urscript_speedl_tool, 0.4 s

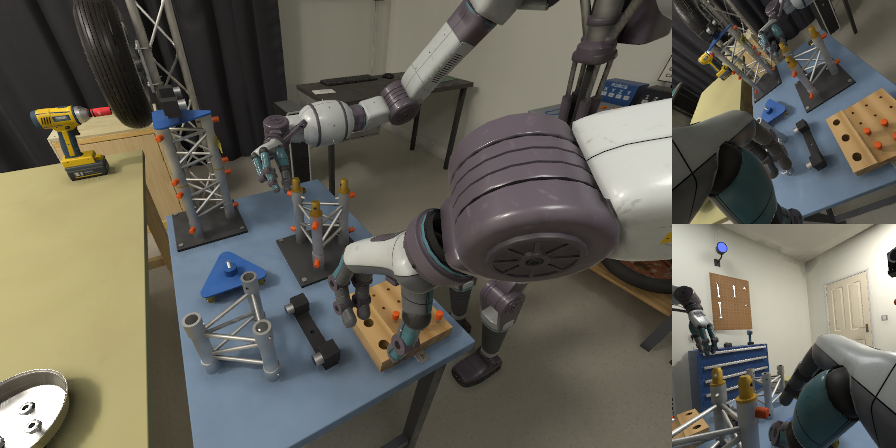R -151 413 727, 37 60 -71, -51 -50 -70, 11, tips 21 36 154, 23 81 155, 9 53 89. L 48 339 236, -7 98 -17, 60 -9 -79, 51, tips 21 -23 153, 34 -94 155, 9 -94 155. Base. Camera 1283, 0 60 80, 100 1 0

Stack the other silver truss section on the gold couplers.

speedl(in_tool([0.037, -0.073, -0.202, -0.04, -0.50, -0.20]), a=5) # right
rq_move(231) # right
set_thumb([0.000, 0.000, 0.000]) # right
set_index([0.000, 0.000, 0.000]) # right
set_middle([0.000, 0.001, 0.003]) # right
speedl(in_tool([-0.058, -0.124, 0.024, 0.01, 0.08, -0.22]), a=5) # left
rq_move(163) # left
set_thumb([0.000, -0.008, -0.001]) # left
set_index([0.000, 0.011, -0.001]) # left
set_middle([0.000, 0.005, 0.000]) # left
set_base([0.000, 0.000, 0.000])
